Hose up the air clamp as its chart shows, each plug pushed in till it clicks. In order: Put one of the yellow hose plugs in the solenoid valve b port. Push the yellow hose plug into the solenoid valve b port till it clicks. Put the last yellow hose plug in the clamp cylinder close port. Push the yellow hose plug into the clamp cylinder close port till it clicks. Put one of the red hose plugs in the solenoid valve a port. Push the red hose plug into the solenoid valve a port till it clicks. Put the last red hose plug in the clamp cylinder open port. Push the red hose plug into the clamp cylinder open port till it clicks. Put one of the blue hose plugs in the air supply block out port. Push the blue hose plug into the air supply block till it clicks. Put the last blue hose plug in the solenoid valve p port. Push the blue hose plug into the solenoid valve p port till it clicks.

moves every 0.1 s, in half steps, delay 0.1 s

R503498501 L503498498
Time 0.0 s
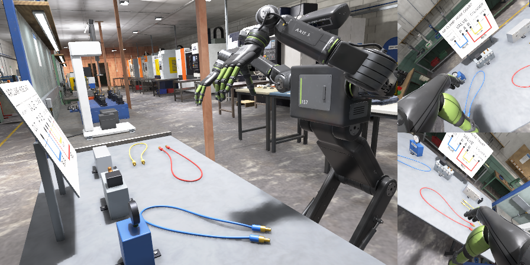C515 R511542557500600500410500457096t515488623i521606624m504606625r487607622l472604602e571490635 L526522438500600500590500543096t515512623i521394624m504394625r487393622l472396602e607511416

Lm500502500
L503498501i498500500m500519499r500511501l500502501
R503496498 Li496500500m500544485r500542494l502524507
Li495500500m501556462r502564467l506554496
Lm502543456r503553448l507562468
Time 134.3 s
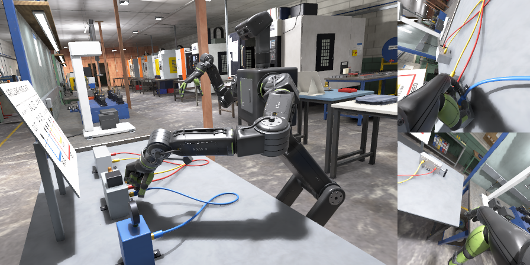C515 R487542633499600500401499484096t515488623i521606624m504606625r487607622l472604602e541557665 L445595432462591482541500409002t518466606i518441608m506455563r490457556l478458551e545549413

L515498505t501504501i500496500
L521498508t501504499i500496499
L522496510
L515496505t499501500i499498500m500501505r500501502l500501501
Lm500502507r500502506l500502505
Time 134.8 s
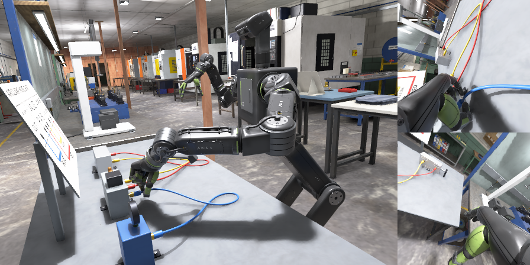C515 R487542633499600500401499484096t515488623i521606624m504606625r487607622l472604602e541557664 L449595433462591482541499409009t519470606i518436607m506455564r490457556l478459551e548548411

Lt499500501m500501508r500502504l500502504
Lt499495500i500505500m500500508r500502508l501501508
Lr500501506
Li501505500m500500503l501500504
Lt500498500i500505500
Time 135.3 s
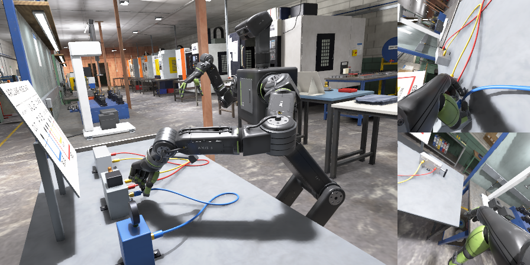C515 R487542633499600500401499484096t515488623i521606624m504606625r487607622l472604602e541557664 L449595433462591482541499409002t517466606i518440608m507457574r490460566l479461560e548548411

Li500505500
Lt500499500i500505500
Lt500498500i500505500
Lt501497500i501505500
Lt500496500i501505499
L499498498i501506498
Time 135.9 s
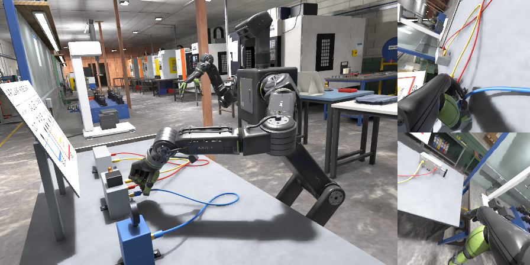C515 R487542633499600500401499484096t515488623i521606624m504606625r487607622l472604602e541557665 L449595433462591482541499409000t518464607i519447609m507457574r490460566l479461560e548548411

L495498496t501496497i501505497e496494500
L492498495t501487492i502513491m500500497r500500498l500500498
L491498493t502480486i504519485r500500497
L489498493t503477485i505521483m500500497l501500497
L489498493i504521484m500500497r500500497
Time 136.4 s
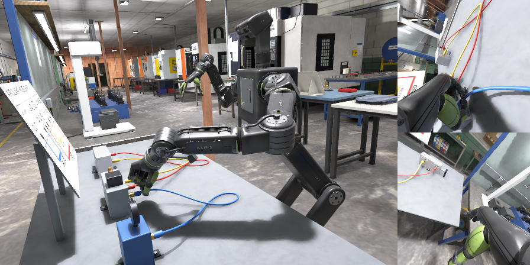C515 R487542633499600500401499484096t515488623i521606624m504606625r487607622l472604602e541557664 L448595433462591483541499409000t518463606i519448607m507457571r490460563l479461558e547547412

L486498492i504520485m500500497r500500497l501499497
L485498490m500500497
L485498490m500500497r500500497l500500498
L484498489m500500497l500500498
Lm500500497r500499497l500500498
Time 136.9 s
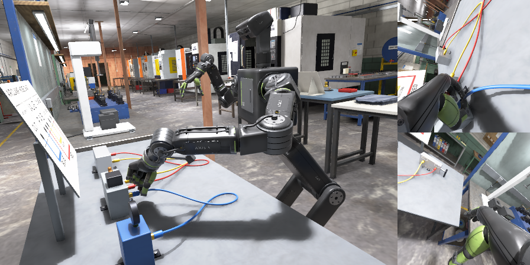C515 R488542633499600500401499484096t515488623i521606624m504606625r487607622l472604602e541557664 L446595432462591483540499409000t518463605i519448607m507457567r490460559l479460554e545548412

L489498493m500500497l500499498
Lr500499498l500499498
Lm500499498
Lr499499499l500499499
L495500496m500499499
L501500497t502479487
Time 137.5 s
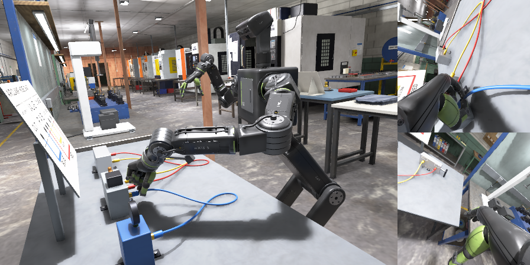C515 R488542633499600500401499484096t515488623i521606624m504606625r487607622l472604602e541557664 L446595432462591482541499409000t518463605i519448607m507456563r490458557l478458551e545548412

L501500497t501484491i503514490m500500502r500500502l500501501
L502498499t500495497i500501497m500501507r500501504l501502503
L504492500t499508502i498487500m500502508r500501508l501502505
L508484502t499505501i499491501m500500505
L516466507t499513503i498485501m500500502l500501503
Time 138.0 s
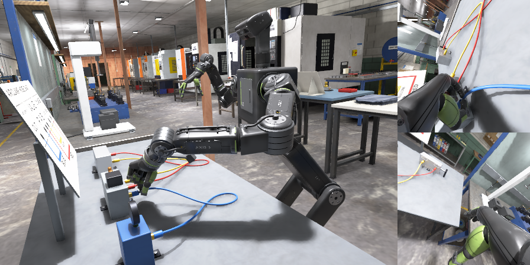C515 R487542632499600500401499484096t515488623i521606624m504606625r487607622l472604602e541557664 L447593433462591482541500409004t518467606i518439607m507457570r490459563l479461556e547547411

L526450512t500507500i499493501m500500502r500500502
L540440520t500506501i499495500m499500504r500500502l500500502
L557438529t500503499i500497500
L575436536l501500502
L590436544t499504499i499496500
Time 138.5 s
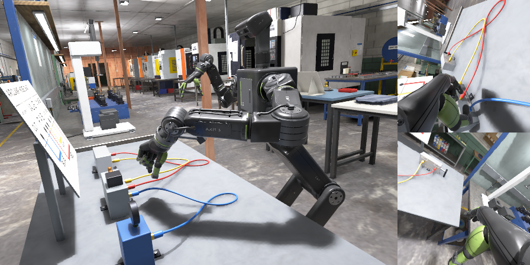C515 R487542633499600500401499484096t515488623i521606624m504606625r487607622l472604602e541557664 L460578439461590482541499409017t517476607i517430608m506457574r490459566l479461559e558540407

L594436548t499503500
L594434548t499504500i499497500
L593436547
L588442545t500502500i500498500
L566456535
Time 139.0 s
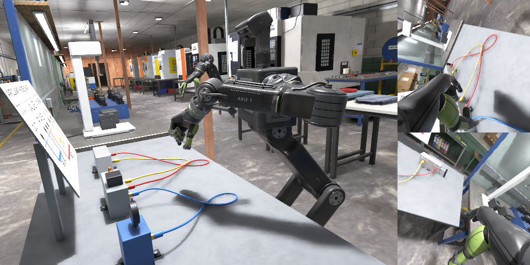C515 R487542633499600500401499484096t515488623i521606624m504606625r487607622l472604602e541557664 L485561451461590481541499409024t516480606i516426608m506457574r490459566l479461559e578528405

L541472522
L520486509
hold
hold
hold
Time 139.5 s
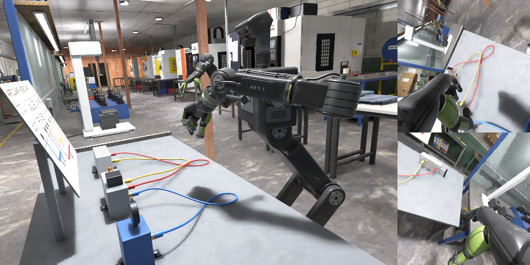C515 R487542633499600500401499484096t515488623i521606624m504606625r487607622l472604602e541557664 L491558454461590482541499409024t517480607i516425608m506457574r490459566l479461559e582526405

hold
hold
hold
hold
hold
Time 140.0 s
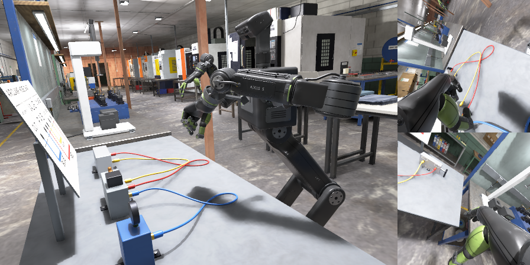C515 R487542633499600500401499484096t515488623i521606624m504606625r487607622l472604602e541557664 L491558454461591482541499409024t517480607i516425608m506457574r490459566l479461559e581526405

hold
hold
hold
hold
hold
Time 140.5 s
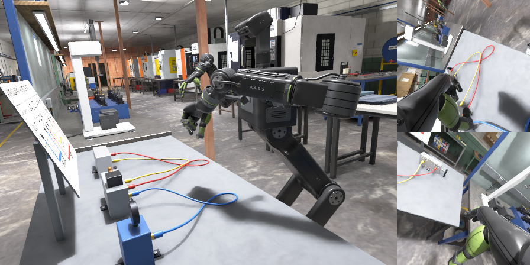C515 R487542633499600500401499484096t515488623i521606624m504606625r487607622l472604602e541557664 L491558454461591482541499409024t517480607i516425608m506457574r490459566l479461559e581526405

done
